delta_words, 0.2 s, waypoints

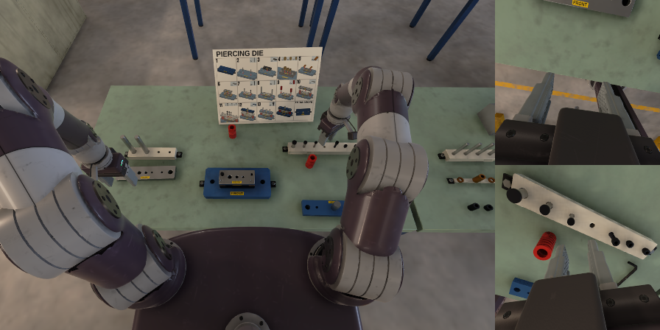R 294 757 528, -1 100 0, 81 0 58, 29. L -381 672 315, 0 100 -1, 100 0 1, 63. Base. Head -1 61. Camera 1726, 0 88 48, 100 0 0

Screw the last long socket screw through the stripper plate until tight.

R right 46 down 10 away 15 ccw 17 L right 0 B500500500 E500500
